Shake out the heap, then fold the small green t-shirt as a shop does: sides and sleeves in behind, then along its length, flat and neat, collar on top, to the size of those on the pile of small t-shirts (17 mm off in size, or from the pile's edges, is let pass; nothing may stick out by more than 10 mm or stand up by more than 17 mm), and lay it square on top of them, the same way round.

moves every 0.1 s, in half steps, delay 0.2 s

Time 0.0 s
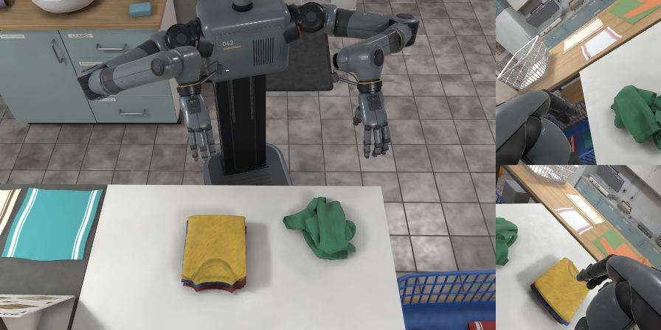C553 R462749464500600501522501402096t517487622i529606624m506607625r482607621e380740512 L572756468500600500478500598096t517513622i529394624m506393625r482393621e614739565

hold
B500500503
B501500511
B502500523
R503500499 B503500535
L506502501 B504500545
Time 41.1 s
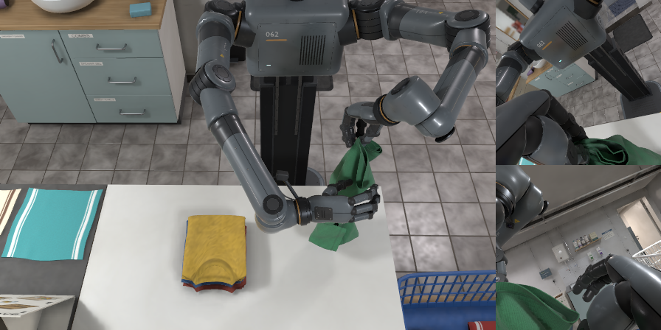C553 R559728406572524565569463438052t517513623i527581625m506581624r484581621e472697461 L558713430489598484548491413000t515463624i524447625m506447625r487452621e623677481

R491492486 L500500504484500500500
R491492484 L500500504484500500500
R490494485 L500500504484500500500
R491494486 L502500505486500501500
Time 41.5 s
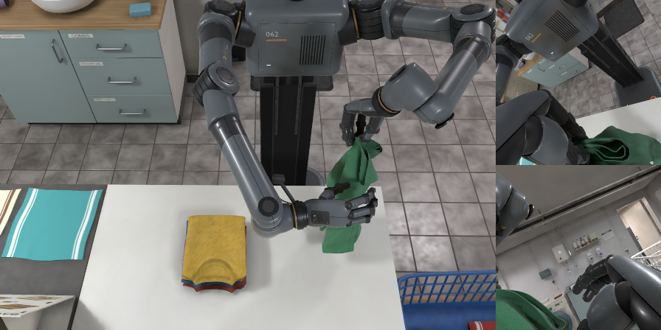C553 R557727403572524565569463438052t517513623i527581625m506581624r484581621e474699461 L558713430489595471548479415000t515463624i524448625m506447625r487452621e627676485

R493494487 L500500504487500500500
R492496489 L500500504488500501500
R493496492 L500500504490500502500
R495496493 L501500503491500500500
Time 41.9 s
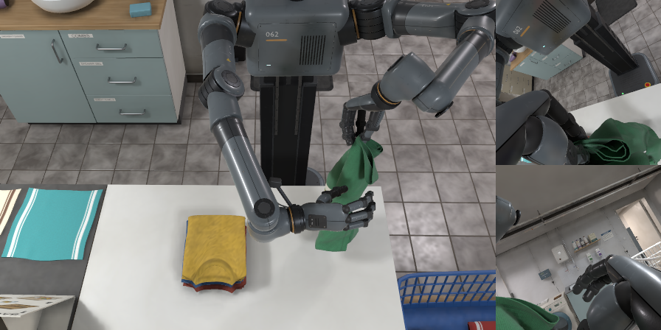C553 R555725399572524565569463438052t517513623i527581625m506581624r484581621e478702461 L558713430489591461548470418000t515463624i524448625m506447625r487452621e630675489

R497496494 L499500502494500499500
hold
hold
hold
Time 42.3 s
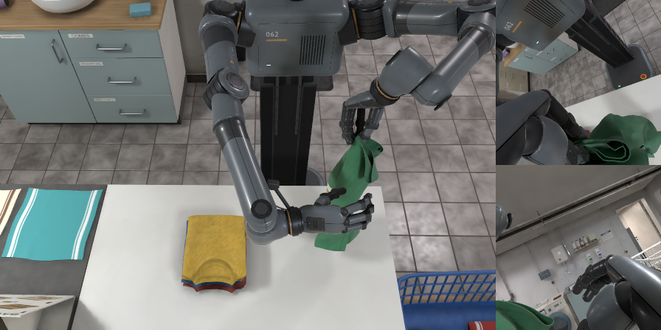C553 R553724398572524565569463438052t517513623i527581625m506581624r484581621e480704461 L558713431489588455548465420000t515462624i524448625m506447625r487452621e632675491

hold
hold
hold
hold
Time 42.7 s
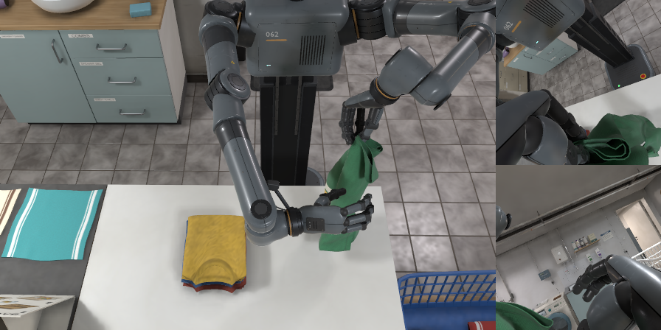C553 R553724398572524565569463438052t517513623i527581625m506581624r484581621e481704461 L558713431489588455548465420000t515462624i524448625m506447625r487452621e632675491

hold
hold
hold
hold
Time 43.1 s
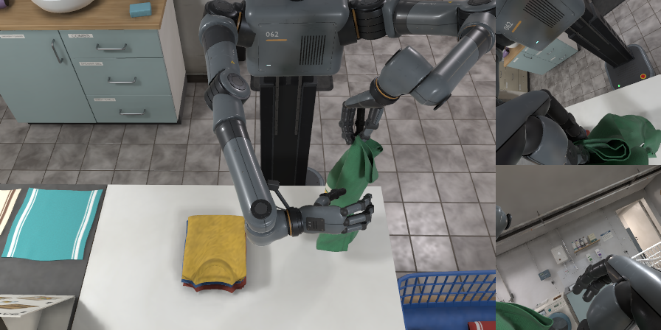C553 R553724398572524565569463438052t517513623i527581625m506581624r484581621e481704461 L558713431489588455548465420000t515462624i524448625m506447625r487452621e632675491

hold
hold
hold
hold
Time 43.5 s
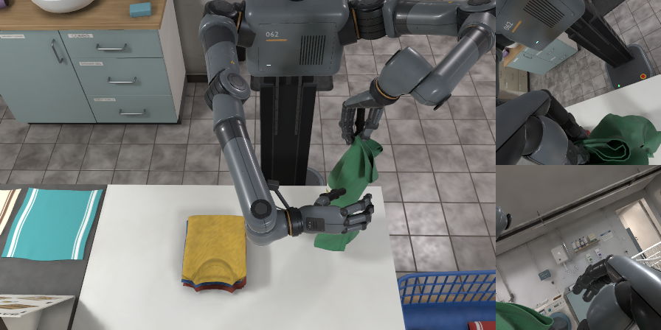C553 R553724398572524565569463438052t517513623i527581625m506581624r484581621e481704461 L558713431489588455548465420000t515462624i524448625m506447625r487452621e632675491

hold
hold
hold
hold
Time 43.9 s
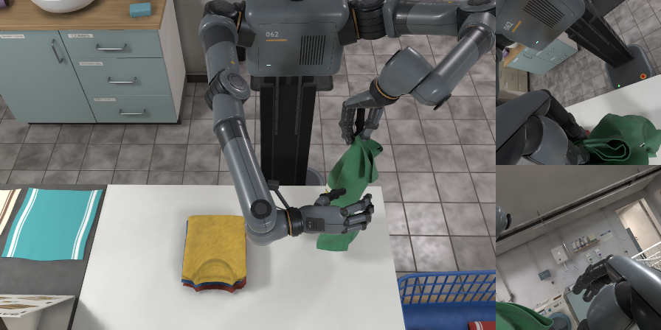C553 R553724398572524565569463438052t517513623i527581625m506581624r484581621e481704461 L558713431489588455548465420000t515462624i524448625m506447625r487452621e632675491

hold
R498500504t500502500i500498500m500498500r500498500 L499498502498502499500
R495500504499500502500t500505500m500499500 L498498504498504499500
R493498505t500513499i500494500m500497500r500498500 L497500505500506500500
R492496507501502503500t500503500i500499500m500499500 L495500504500506500500
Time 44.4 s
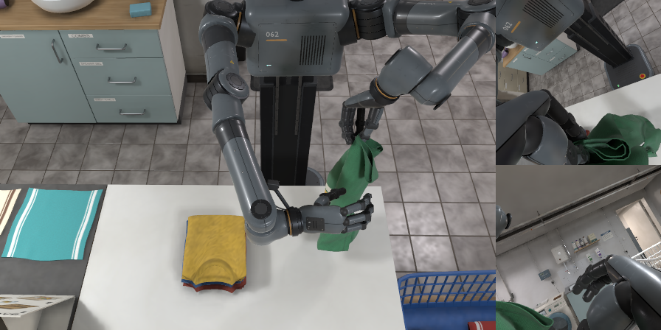C553 R553725398572524565569463438050t517513623i527580625m506580624r484580621e480704461 L558713431489588454547464419000t515462624i524448625m506447625r487452621e632675491

R491496509t500498500m500499500 L495500504500508500500
R490498510501502503500 L494498506500510500500
R489498512501502503500 L494498506500512500500
R489496512501502503500 L494500506500512500500
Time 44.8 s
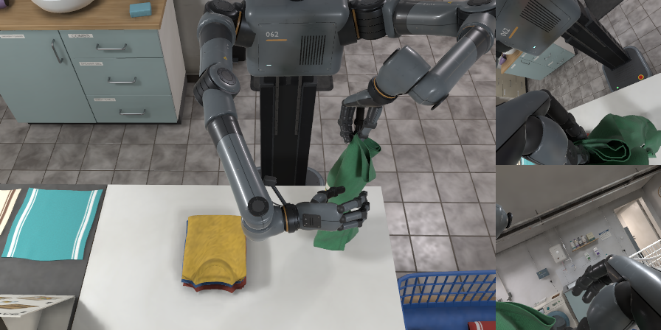C553 R551724399572525565569465437044t517518623i526578625m506579624r485579621e474699461 L557713432486588455543464417000t515462624i524448625m506447625r487452621e631675491

R489496512498502504500 L494500508500510500500
R487496511498502504500 L494500508500512500500
R487496511501502503500 L494498508500512500500
R488498514501502503500 L494498506500510500500
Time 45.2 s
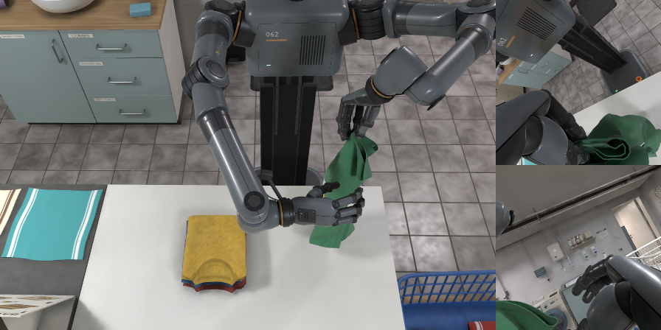C553 R549723402573527563569466436046t517516623i526578625m506579624r485579621e468694462 L556713433483588456535464414000t515462624i524448625m506447625r487452621e631676490

R489496512501502503500 L494500506500510500500e497494501
R489496512501502503500 L494500506500512500500
R489498512501502503500 L494500506500512500500
R489496512500502504500e488478505 L494500506500512500500
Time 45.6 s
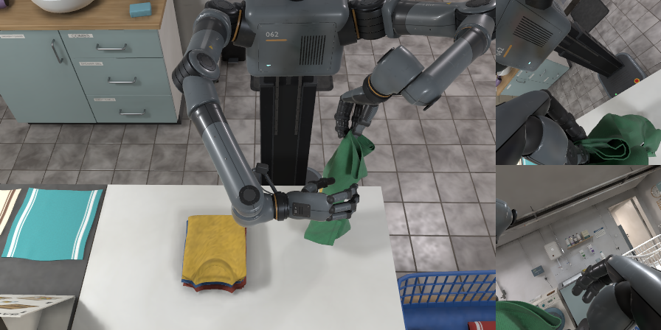C553 R547723404573528562568468434046t517516623i526578625m506579624r485579621e463689463 L554713435479588458528465411000t515462624i524448625m506447625r487452621e630675489

R488496510e492478507 L494498506500510500500
R490498510 L496498507498510499500
R493498510501502503500 L496500507498510499500
R492496507 L495500504500508500500
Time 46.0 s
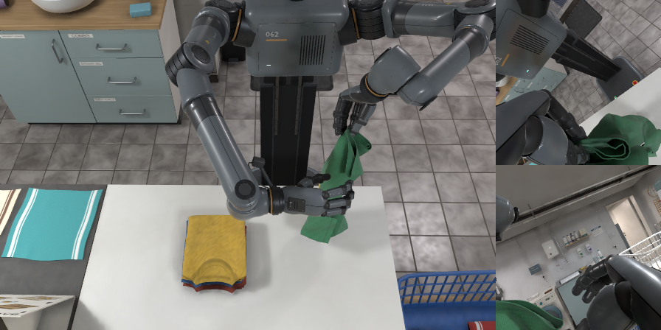C553 R544723407573529561568470433046t517516623i526578625m506579624r485579621e460685465 L553713436475588460520465409000t515462624i524448625m506447625r487452621e629675488

R494498508 L495500504500506500500
R494500506499500502500 L496500503500504500500
L499500502
hold
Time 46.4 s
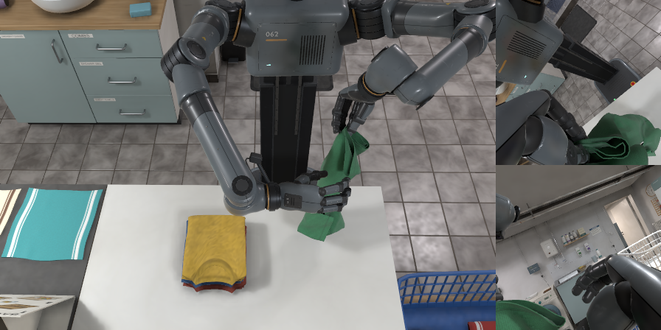C553 R543722408574530561568471432046t517516623i526578625m506579624r485579621e457683466 L552713437473588461515464408000t515462624i524448625m506447625r487452621e629675488

hold
hold
hold
hold
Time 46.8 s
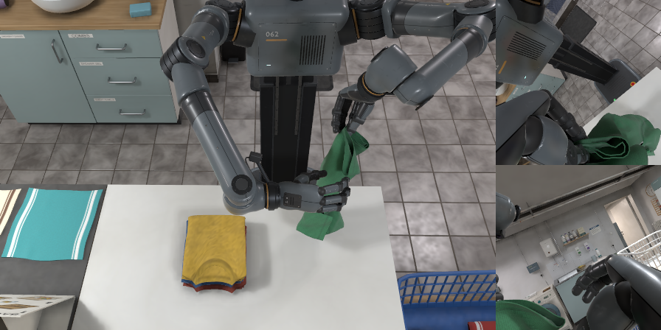C553 R543722408573531560568471433046t517516623i526578625m506579624r485579621e457682466 L552713437473588461515464408000t515462624i524448625m506447625r487452621e629675488

hold
R500498500
hold
R502500501
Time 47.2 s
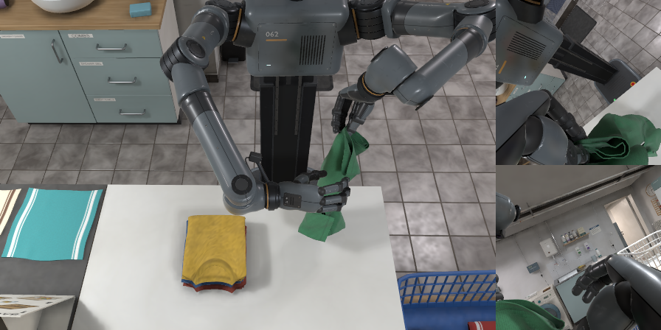C553 R542722408573531560568471432046t517516623i526578625m506579624r485579621e457682466 L552713437473588461515464408000t515462624i524448625m506447625r487452621e629675488

R508504506
R516508513
R524510519
R528510524
R530512525
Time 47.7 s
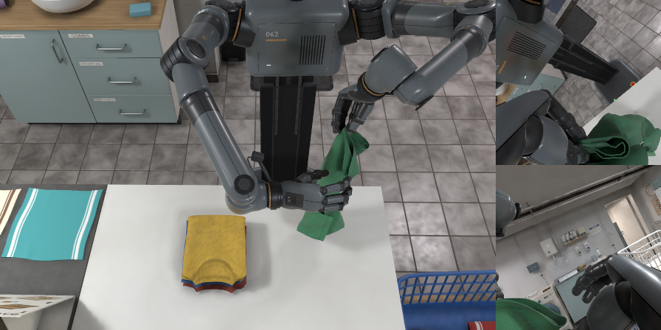C553 R544723410573531560568471433046t517516623i526578625m506579624r485579621e457682466 L552713437473588461515464408000t515462624i524448625m506447625r487452621e629675488

R531512523
R525510520
R519508515
R509504509
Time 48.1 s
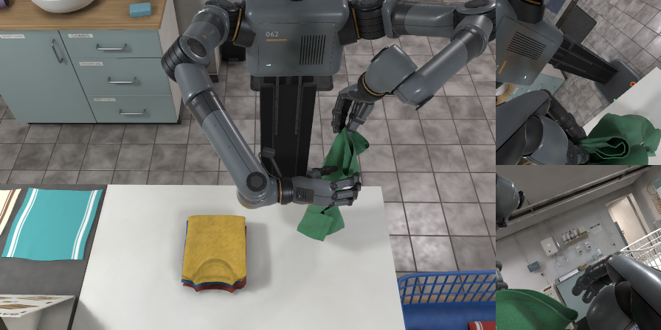C553 R551726415573531561568471433046t517516623i526578625m506579624r485579621e458681466 L552713437473588461515464408000t515462624i524448625m506447625r487452621e629675488

R503502504
hold
hold
hold
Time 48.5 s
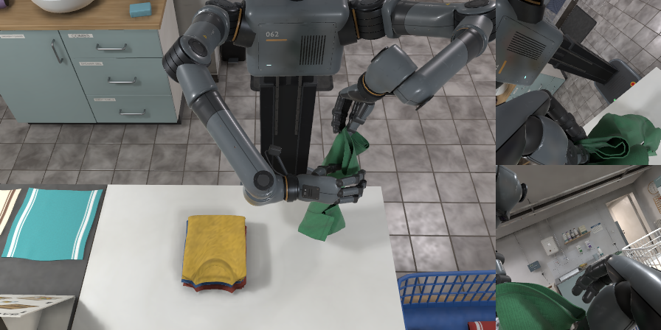C553 R553727417573531560568471433046t517516623i526578625m506579624r485579621e458681466 L552713437473588461515464408000t515462624i524448625m506447625r487452621e629675488

Rt500504500i500495500m500495500r500495500
hold
Rt500504500i500495500r500495500
Rt500504500i499495500m500495500r500495500
Ri499495500r500495500
Rt500503500i499495500m500495500r500495500
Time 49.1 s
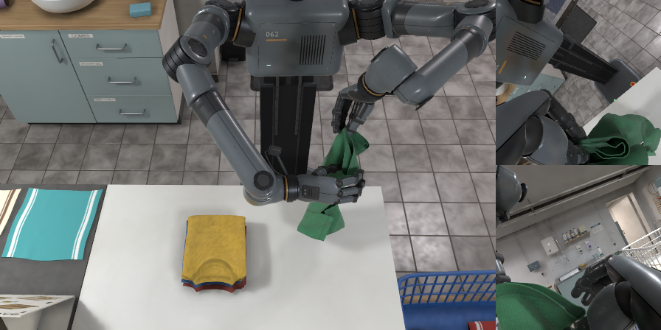C553 R553727417573531560568471433039t517519623i526574625m506574624r485574621e458681466 L552713437473588461515464408000t515462624i524448625m506447625r487452621e629675488

Rt500503500i499494500m500495500r500494500
Rt500504500i499494500m500495500r500495500
Ri499494500m500495500r500494500
Rt500504500i499494500m500495500r500494500
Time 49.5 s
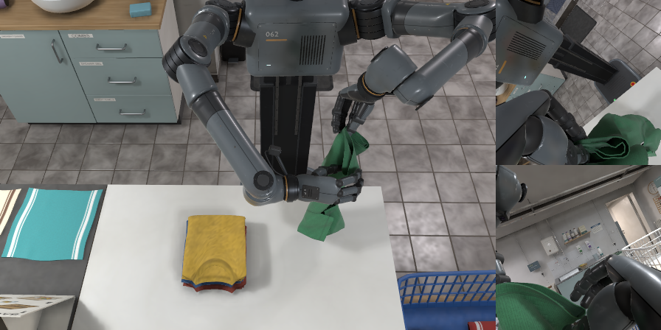C553 R553727417573531560568471433029t517522623i525568625m506569624r486568621e458681466 L552713437473588461515464408000t515462624i524448625m506447625r487452621e629675488

Rt500504500i499494500m500495500r500494500
Rt500504500i499494500m500495500r501494500
Rt500504500i499494499m500495500r501494500
Rt500504500i499493499m500495500r501494500
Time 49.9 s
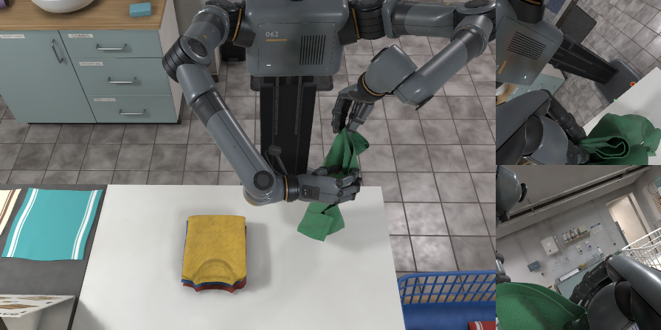C553 R553727417573531560568471433018t517527623i525560625m506563624r486561621e458681466 L552713437473588461515464408000t515462624i524448625m506447625r487452621e629675488

Rt500505500i499494500m500495500r501494500
Rt500505500m500495500r501494500
Rt500505500i500495499m500495500r501494499
Rt500505500i500495499m500495500
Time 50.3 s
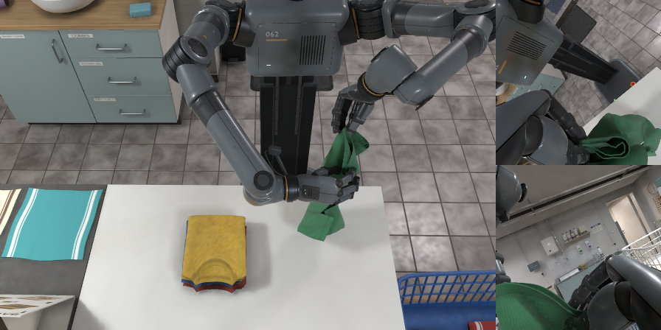C553 R553727417573531560568471433007t517531623i524553625m506557625r487554621e458681466 L552713437473588461515464408000t515462624i524448625m506447625r487452621e629675488

Rt500505500m500495500
Rt500507500m500495500
Rt500508499
Rt501512497i499494498m500497498
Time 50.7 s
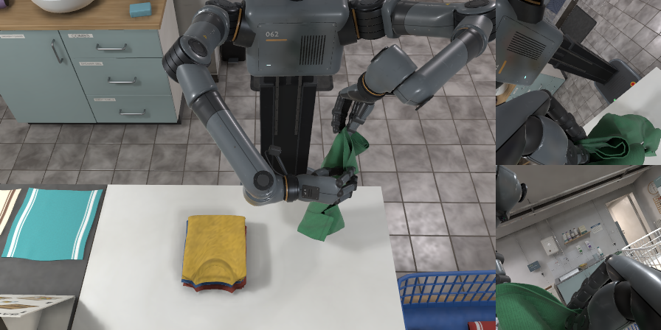C553 R553727417573531560568471433000t517534624i524551625m506551625r487548621e458681466 L552713437473588461515464408000t515462624i524448625m506447625r487452621e629675488

Rt503527489i499484493m500491495
Rt505539481i498476489m500487493
Rt506541478i498474487m500486493
R501500503i498475487
Rt507541478
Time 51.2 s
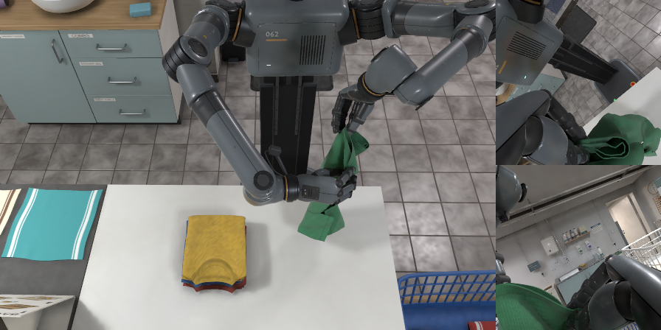C553 R553727417573531560568471433000t516537624i524550625m506549625r487548621e458681466 L552713437473588461515464408000t515462624i524448625m506447625r487452621e629675488

R501500503
R500502504
hold
R501500503
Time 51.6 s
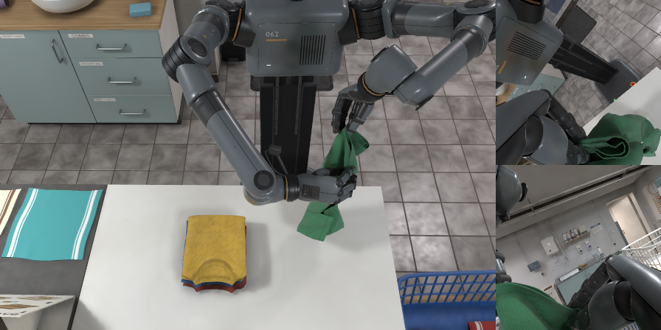C553 R554727417573531560568471433000t516537624i524550625m506549625r487548621e458681466 L552713437473588461515464408000t515462624i524448625m506447625r487452621e629675488

R501500503
R501500503
R501502503
R500502504
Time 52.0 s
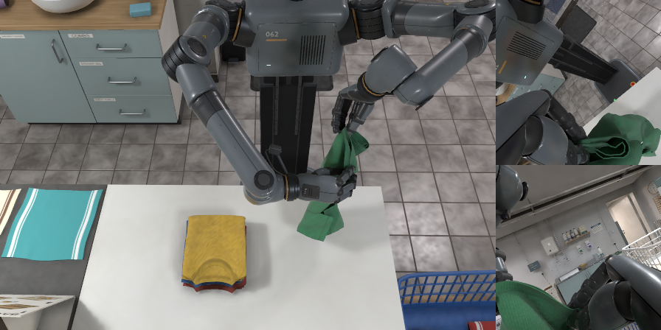C553 R554727418573531560568471433000t515537624i524550625m506549625r487548621e458681466 L552713437473588461515464408000t515462624i524448625m506447625r487452621e629675488

hold
R501500503
hold
R501500503
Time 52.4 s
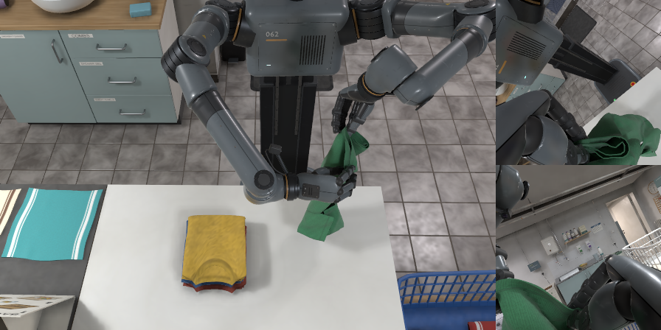C553 R554728418573531560568471433000t515537624i524550625m506549625r487548621e458681466 L552713437473588461515464408000t515462624i524448625m506447625r487452621e629675488

R501500503
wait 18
Lt506469486i499515493m500505496r499493501
Lt503499497i501488501m500487499r498482502
Lt502525500i503473500m500475500r497466501
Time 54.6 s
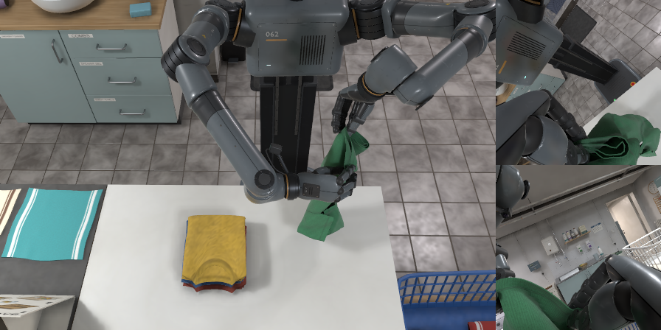C553 R554728419573531560568471433000t515537624i524550625m506549625r487548621e457681466 L552713437473588461515464408000t515462624i524448625m506447625r487452621e629675488

Lt502534500i503472500m500471500r498473500
Lt501533500i502478498
Lt500515499i501487498m500488499r499490498
Lt500504499i501494499
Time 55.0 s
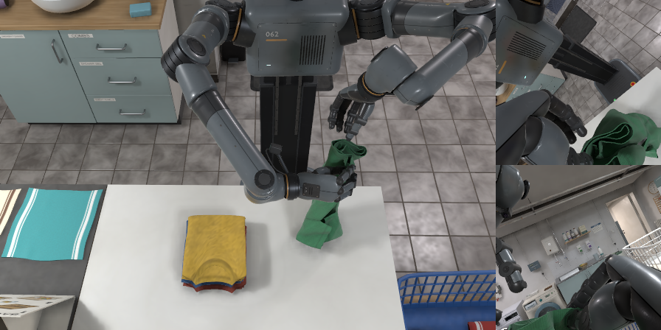C553 R554728419573531560568471433000t515537624i524550625m506549625r487548621e457681466 L552713437473588461515464408037t517479624i526426626m506425625r485424623e629675488

Lt500499500i500498500m500498500
hold
hold
hold
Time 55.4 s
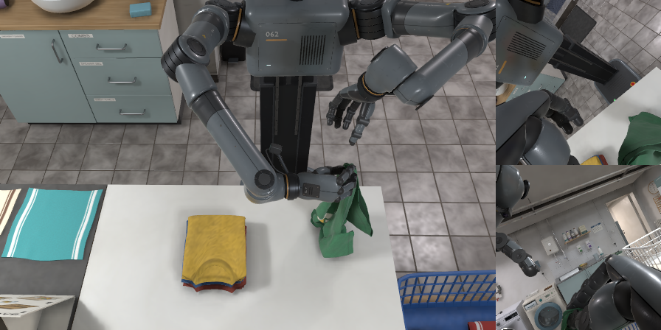C553 R554728419573531560568471433000t515537624i524550625m506549625r487548621e457681466 L552713437473588461515464408064t517493623i527413625m506414624r484414621e629675488

hold
L501498503
L501496503
hold
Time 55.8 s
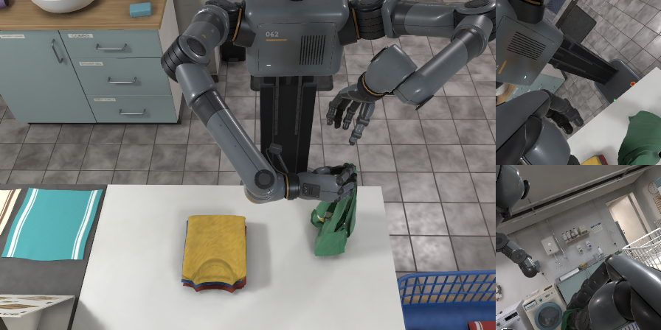C553 R554728419573531560568471433000t515537624i524550625m506549625r487548621e457681466 L552713437473588461515464408063t517493623i527414625m506413625r484414621e629675488

hold
L500498500
L502496501
L507480508
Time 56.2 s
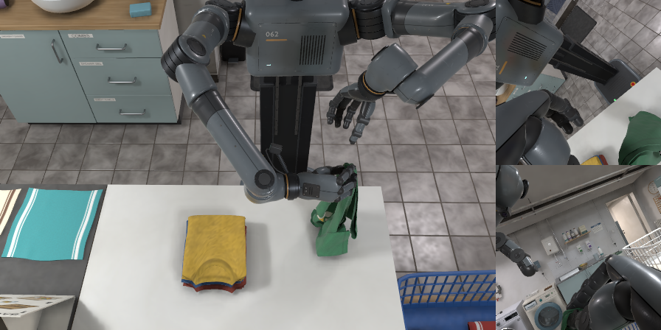C553 R554728419573531560568471433000t515537624i524550625m506549625r487548621e457681466 L552712437473588461515464408063t517493623i527414625m506413625r484414621e629675488

L515458515
L519450519
L519454519
L518470512502498501500
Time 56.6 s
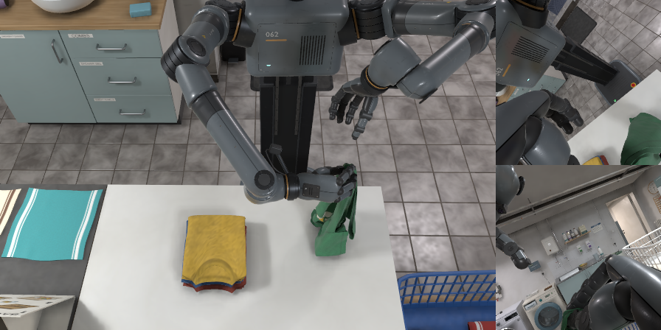C553 R554728419573531560568471433000t515537624i524550625m506549625r487548621e457681466 L554708439473588462515464408063t517493623i527414625m506413625r484414621e630674489

L518482505504496500500
L516492500509490500500
L517498498513486500500
L520500497515484501500
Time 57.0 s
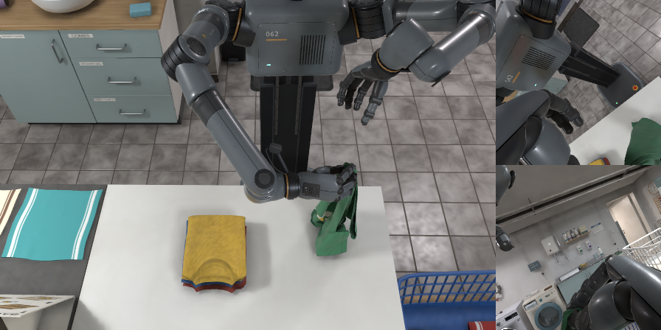C553 R554728419573531560568471433000t515537624i524550625m506549625r487548621e457681466 L558701442473589462516465408063t517493623i527414625m506413625r484414621e631673492

L522500498515482501500
L521500500515482501500
L519500499515482501500
L517500498515482501500
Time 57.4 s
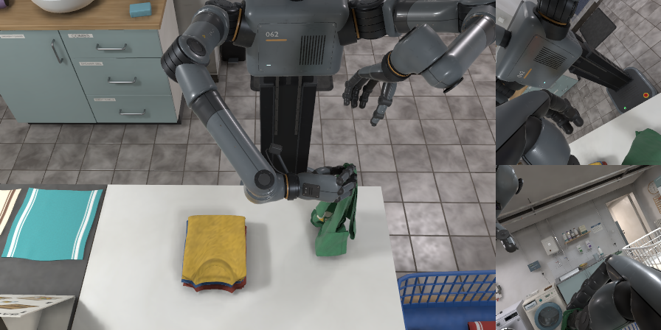C553 R554728419573531560568471433000t515537624i524550625m506549625r487548621e457681466 L562700441477592469528475407063t517493623i527414625m506413625r484414621e632673493

L517500498515482501500
L519500499515482501500
L519500499514482503500
L517500498514482503500
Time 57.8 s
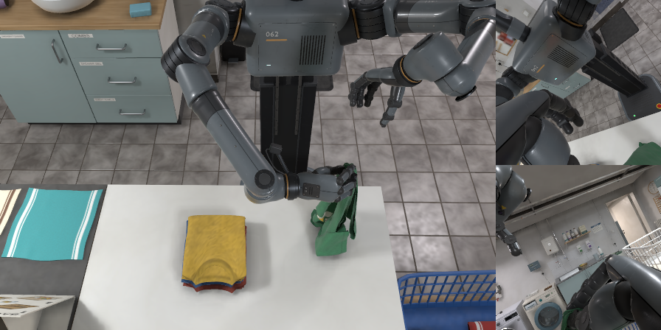C553 R554728419573531560568471433000t515537624i524550625m506549625r487548621e457681466 L567701441480595477541487410063t517493623i527414625m506413625r484414621e633675493

L517500498515484501500
L517500498515484501500
L515500497515482501500
L515500497515482501500e503498506
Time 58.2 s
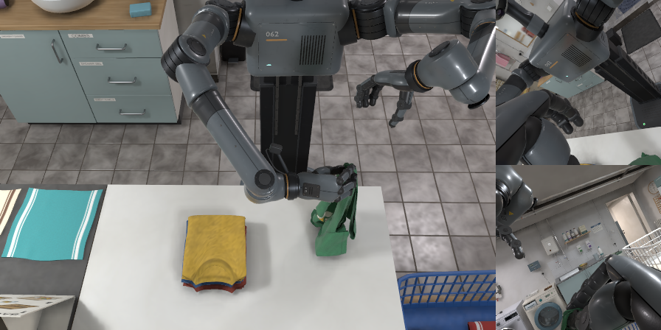C553 R554728419573531560568471433000t515537624i524550625m506549625r487548621e457681466 L571701441481597485553497415063t517493623i527414625m506413625r484414621e634676494

L515502497515482501500
L513500498515482501500
L513500498515482501500
L514502496515482501500
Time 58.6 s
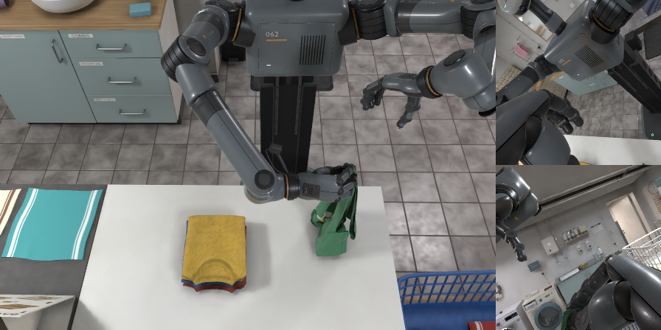C553 R554728419573531560568471433000t515537624i524550625m506549625r487548621e457681466 L574701440481598494564507423063t517493623i527414625m506413625r484414621e635676495

L514502496515482501500
L511502497512484502500
L509502496512486502500
L508502498511486501500
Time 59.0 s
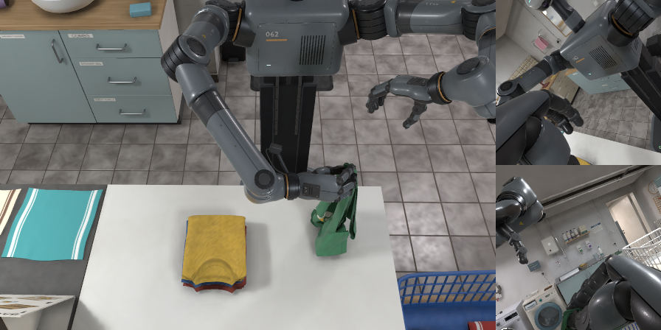C553 R554728419573531560568471433000t515537624i524550625m506549625r487548621e457681466 L577701440481598503573516434063t517493623i527414625m506413625r484414621e636678496

L506500497511488501500
L505500498509490500500
L504502497509492500500
L503502499506492501500
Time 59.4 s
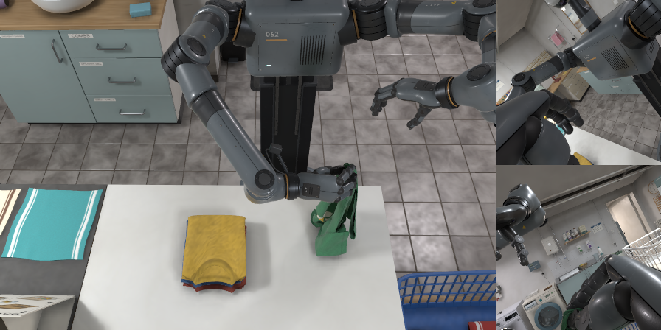C553 R554728419573531560568471433000t515537624i524550625m506549625r487548621e457681466 L579701439479597509580523444063t517493623i527414625m506413625r484414621e637679496

L503502499504494500500
L503500499503496499500
hold
hold
